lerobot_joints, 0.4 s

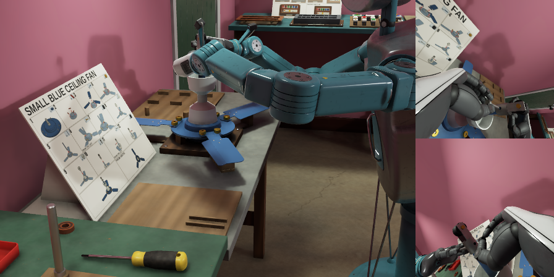R joints 69 23 -29 96 76 -34 55, 679 -28 277, 2 100 -4, 98 -1 21, 2, tips 18 33 107, 18 57 108, 7 44 63. L joints 116 47 -87 92 120 -29 85, 679 73 278, -3 -100 -5, -87 0 50, 5, tips 15 -35 124, 24 -55 125, 7 -55 125. Torso joints 97. Base. Camera 277 1524 616, 23 -90 -36, -97 -24 -2
{"right_j1.pos": 69.0, "right_j2.pos": 23.5, "right_j3.pos": -29.5, "right_j4.pos": 95.8, "right_j5.pos": 76.3, "right_j6.pos": -33.5, "right_j7.pos": 55.2, "right_grip.pos": 2, "right_thumb_x.pos": 18.0, "right_thumb_y.pos": 33.4, "right_thumb_z.pos": 106.6, "right_index_x.pos": 18.4, "right_index_y.pos": 57.0, "right_index_z.pos": 107.7, "right_middle_x.pos": 6.8, "right_middle_y.pos": 44.0, "right_middle_z.pos": 63.0, "left_j1.pos": 115.6, "left_j2.pos": 47.3, "left_j3.pos": -87.1, "left_j4.pos": 91.8, "left_j5.pos": 119.7, "left_j6.pos": -29.2, "left_j7.pos": 85.5, "left_grip.pos": 6, "left_thumb_x.pos": 15.1, "left_thumb_y.pos": -34.5, "left_thumb_z.pos": 124.1, "left_index_x.pos": 23.9, "left_index_y.pos": -55.0, "left_index_z.pos": 125.3, "left_middle_x.pos": 6.6, "left_middle_y.pos": -55.1, "left_middle_z.pos": 125.4, "t1.pos": 96.9, "forward.pos": 0.0, "left.pos": 0.0, "turn_left.pos": 0.0}

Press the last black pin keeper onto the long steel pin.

{"right_j1.pos": 69.0, "right_j2.pos": 23.4, "right_j3.pos": -29.5, "right_j4.pos": 95.8, "right_j5.pos": 76.4, "right_j6.pos": -33.5, "right_j7.pos": 55.1, "right_grip.pos": 0, "right_thumb_x.pos": 18.3, "right_thumb_y.pos": 36.5, "right_thumb_z.pos": 104.8, "right_index_x.pos": 19.6, "right_index_y.pos": 53.4, "right_index_z.pos": 106.0, "right_middle_x.pos": 6.8, "right_middle_y.pos": 44.0, "right_middle_z.pos": 62.9, "left_j1.pos": 116.3, "left_j2.pos": 46.2, "left_j3.pos": -88.1, "left_j4.pos": 92.0, "left_j5.pos": 118.4, "left_j6.pos": -28.2, "left_j7.pos": 87.4, "left_grip.pos": 0, "left_thumb_x.pos": 15.7, "left_thumb_y.pos": -44.5, "left_thumb_z.pos": 121.1, "left_index_x.pos": 23.0, "left_index_y.pos": -51.4, "left_index_z.pos": 124.1, "left_middle_x.pos": 6.2, "left_middle_y.pos": -49.1, "left_middle_z.pos": 122.5, "t1.pos": 97.0, "forward.pos": -0.1, "left.pos": 0.2, "turn_left.pos": 0.0}
